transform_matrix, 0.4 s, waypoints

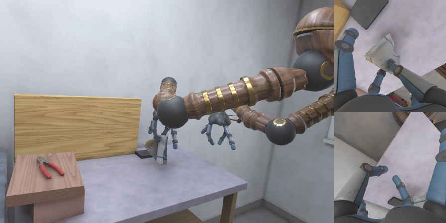R 609 39 1033, 0 0 -100, 17 98 0, 26, tips 0 -23 179, 145 0 158, 0 23 179, -146 0 158. L 700 355 1051, 4 0 -100, 3 -100 0, 0, tips 0 1 180, 116 0 177, 0 -18 180, -115 0 177. Camera -236 1004 1385, 80 -57 -16, -56 -82 11
right matrix: -0.985 0.174 -0.002 0.609 0.174 0.985 -0.001 0.039 0.002 -0.001 -1.000 1.033; gripper: 0.026; thumb: 0.000 -0.023 0.179; index: 0.145 0.000 0.158; middle: 0.000 0.023 0.179; ring: -0.146 0.000 0.158
left matrix: 0.999 0.030 0.038 0.700 0.030 -1.000 0.001 0.355 0.038 0.000 -0.999 1.051; gripper: 0.000; thumb: 0.000 0.001 0.180; index: 0.116 0.000 0.177; middle: 0.000 -0.018 0.180; ring: -0.115 0.000 0.177

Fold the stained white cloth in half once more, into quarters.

right matrix: -0.985 0.173 -0.002 0.609 0.173 0.985 -0.001 0.039 0.001 -0.002 -1.000 1.033; middle: 0.000 0.024 0.179; ring: -0.146 0.000 0.157
left matrix: 0.999 0.029 0.040 0.704 0.029 -1.000 0.001 0.305 0.040 0.000 -0.999 1.025; thumb: 0.000 -0.032 0.157; middle: 0.000 0.028 0.144; ring: -0.116 0.000 0.177
